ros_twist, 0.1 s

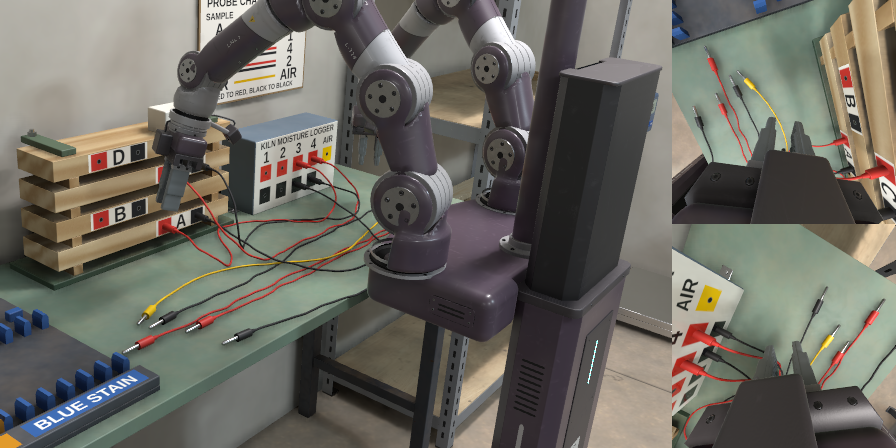R 463 -299 116, 16 -20 -97, -77 -64 0, 24. L 457 320 166, 12 23 -97, 89 -46 0, 24. Base. Camera -514 1204 651, 53 -76 -37, -80 -60 7

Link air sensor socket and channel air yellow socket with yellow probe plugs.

right_twist: {linear: {x: -0.052, y: -0.025, z: -0.024}, angular: {x: -0.05, y: 0.00, z: -0.59}}
right_gripper: {position: 0.024}
left_twist: {linear: {x: -0.048, y: 0.060, z: -0.043}, angular: {x: 0.04, y: -0.01, z: 0.71}}
left_gripper: {position: 0.024}
cmd_vel: {linear: {x: 0.000, y: 0.000}, angular: {z: 0.00}}
